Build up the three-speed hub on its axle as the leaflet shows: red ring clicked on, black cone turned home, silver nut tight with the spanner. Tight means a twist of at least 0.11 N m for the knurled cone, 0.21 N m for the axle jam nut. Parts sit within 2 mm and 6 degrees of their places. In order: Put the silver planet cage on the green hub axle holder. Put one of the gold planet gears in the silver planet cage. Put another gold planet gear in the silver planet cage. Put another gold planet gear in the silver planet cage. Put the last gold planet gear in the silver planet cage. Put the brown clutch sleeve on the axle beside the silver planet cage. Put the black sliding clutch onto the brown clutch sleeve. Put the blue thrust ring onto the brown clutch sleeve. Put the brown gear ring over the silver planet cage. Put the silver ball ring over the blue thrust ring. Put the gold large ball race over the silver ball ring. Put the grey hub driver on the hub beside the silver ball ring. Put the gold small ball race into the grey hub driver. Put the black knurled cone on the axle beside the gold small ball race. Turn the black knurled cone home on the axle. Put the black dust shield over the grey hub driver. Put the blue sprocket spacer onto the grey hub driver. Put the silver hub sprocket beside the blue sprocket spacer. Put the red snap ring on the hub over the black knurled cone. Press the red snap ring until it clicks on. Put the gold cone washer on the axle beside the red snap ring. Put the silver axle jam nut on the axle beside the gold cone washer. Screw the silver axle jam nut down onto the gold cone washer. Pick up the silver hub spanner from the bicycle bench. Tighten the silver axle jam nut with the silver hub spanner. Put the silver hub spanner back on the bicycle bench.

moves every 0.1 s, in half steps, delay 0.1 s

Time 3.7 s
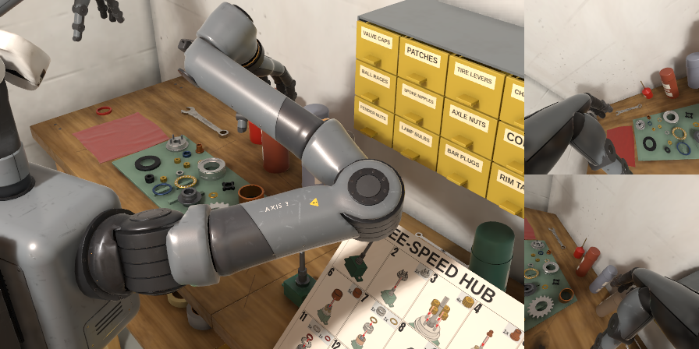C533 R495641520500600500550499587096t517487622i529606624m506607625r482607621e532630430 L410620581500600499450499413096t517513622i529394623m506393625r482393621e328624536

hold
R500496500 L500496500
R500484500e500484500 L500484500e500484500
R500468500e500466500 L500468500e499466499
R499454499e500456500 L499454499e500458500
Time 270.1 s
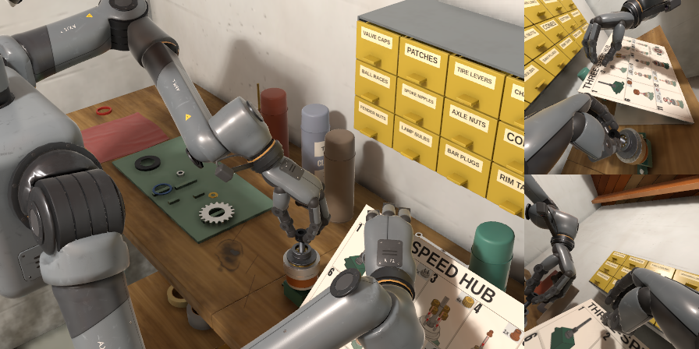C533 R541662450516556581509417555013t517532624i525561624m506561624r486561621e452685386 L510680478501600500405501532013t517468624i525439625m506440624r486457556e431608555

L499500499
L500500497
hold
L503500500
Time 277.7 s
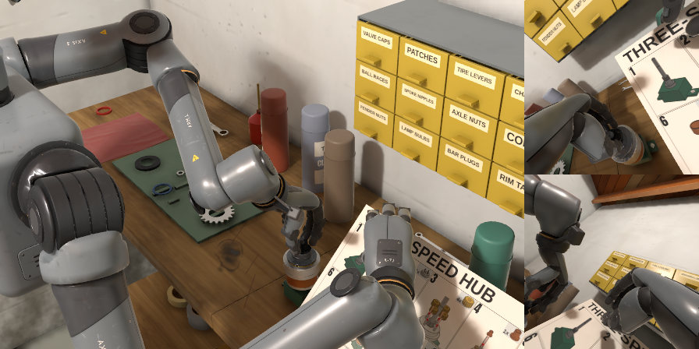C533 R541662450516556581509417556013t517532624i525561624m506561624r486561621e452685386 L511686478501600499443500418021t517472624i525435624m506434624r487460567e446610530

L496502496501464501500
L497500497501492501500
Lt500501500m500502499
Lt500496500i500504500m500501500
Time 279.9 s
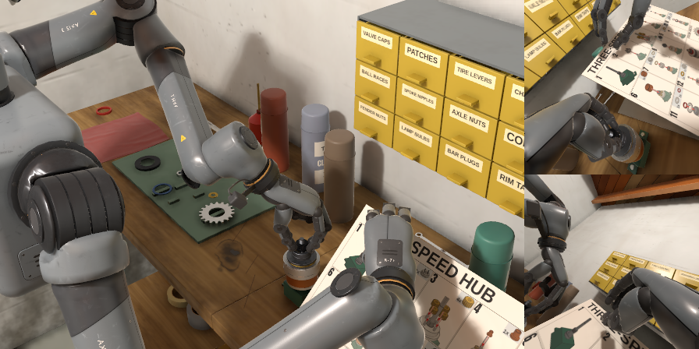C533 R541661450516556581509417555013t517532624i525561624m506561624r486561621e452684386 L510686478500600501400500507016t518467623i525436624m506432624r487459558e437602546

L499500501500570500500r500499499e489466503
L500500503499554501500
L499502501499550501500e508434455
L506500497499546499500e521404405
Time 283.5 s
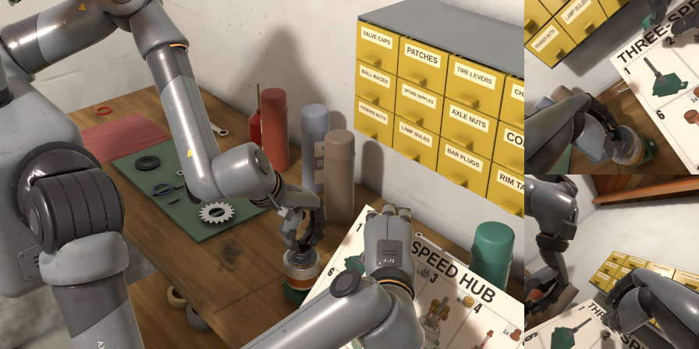C533 R541661450516556581509417555013t517532624i525561624m506561624r486561621e452685386 L511686479501600500433500426022t517472624i525434624m506434625r487460567e443587521

L497502500501414501500e525584474
L494504500501460501500
L497502500501488501500
Lm500501500
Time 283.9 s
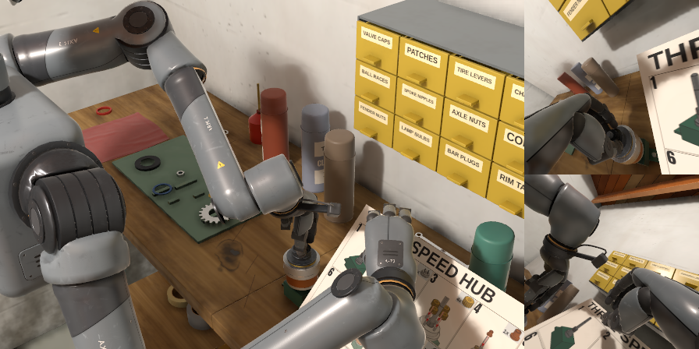C533 R541662450516556581509417556013t517532624i525561624m506561624r486561621e452684386 L511686479500600500476500403022t517472623i525434624m506434625r487460567e448601515

L499500499t500495500i500504500m500505500
Lm500501500
Li500504500
Lt500501500i500504500
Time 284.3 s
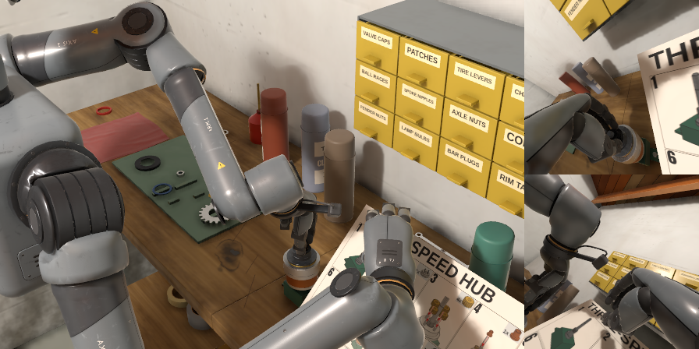C533 R541661450516556581509417556013t517532624i525561624m506561624r486561621e452684386 L511686478500600501477500403018t517470624i525437625m506434625r487460567e448601515

Lt500498500i500501500m500503499
Lt500494498i500502499m500505498r500500499
Lt501490497i500503498m500506498r500500497
Lt501488497i500504499m500507498
L500500500500526500500i500505499r500500497
L500500500500570500500t501490498r500500497
L499500501500600500500m500507497r500500497
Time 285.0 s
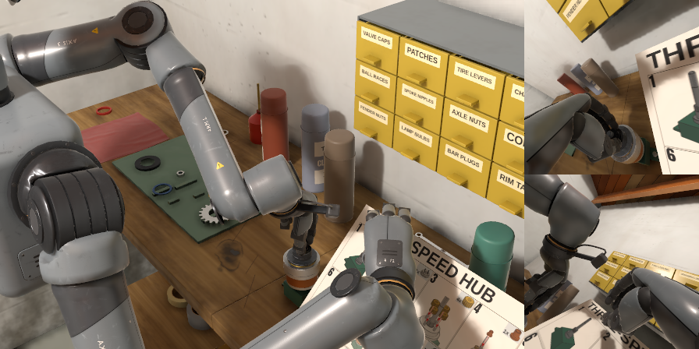C533 R541662450516556581509417555013t517532624i525561624m506561624r486561621e452684386 L511686478500600501469501405016t517468623i525438625m506434625r487460564e448600516

L497500503500608500500e469462576
L497502503500610500500t500490497r500500497
L497502503500608500500e461478576
L497502503499610501500
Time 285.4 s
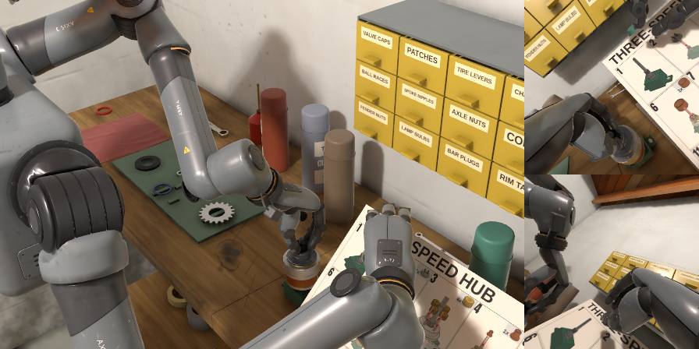C533 R541661450516556581509417555013t517532624i525561624m506561624r486561621e452684386 L511686478500600501411501455016t518469624i525438625m506435625r487460561e442593532

L499502504499610501500r500499498e463486554
L499502504500604500500
L499502504500596500500
L500502503499590501500r500499499
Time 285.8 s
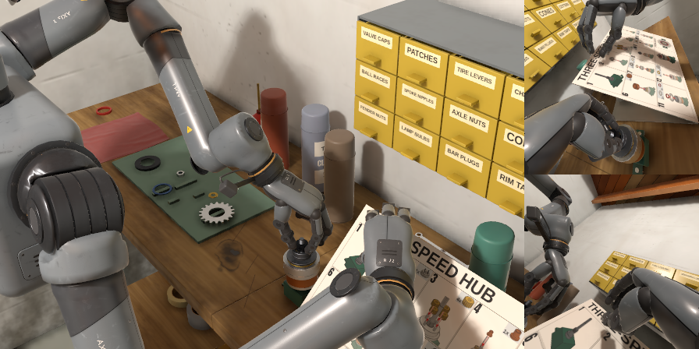C533 R541662450516556581509417556013t517532624i525561624m506561624r486561621e452685386 L510686478501600501406500534016t518468624i525438625m506434625r487459558e435589542

L504500504499588499500e522442398
L506500503499586499500e527486425
L504498504501592501500e530534467
L504500504501602501500e534572494
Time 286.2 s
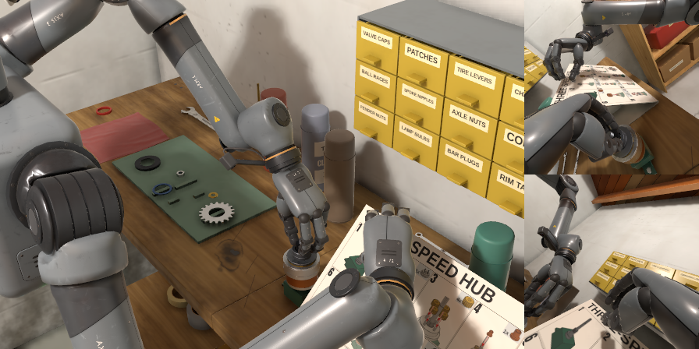C533 R540661450516556581509417555013t517532624i525561624m506561624r486561621e452684386 L510686478502600499448501585016t518469624i525439624m506435625r487458557e438579527

L504502507501582501500t500490497i500502499m500505498r500499500e530572501
L504500507501540501500t499495499i500500499m500503499r500501504e516542501
Lt499502500i500498500m500501500r500500507
L501500501t498504500i500497500m500501500r500500507
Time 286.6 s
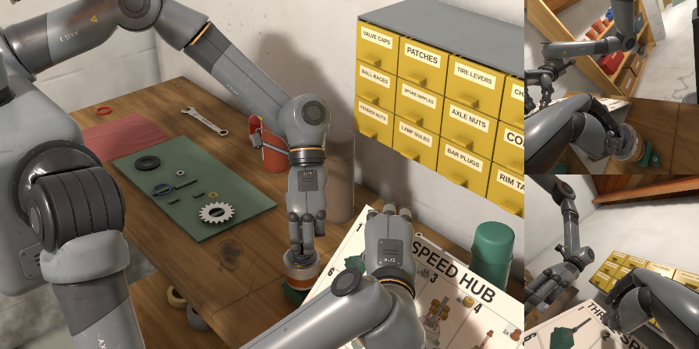C533 R541662450516556581509417556013t517532624i525561624m506561624r486561621e452684386 L510686479500600499501501600016t519468623i525437625m506434625r487458557e443591527

Lt498504500r500500506
Lt499503500m500501499r500501504
hold
Lr500501501
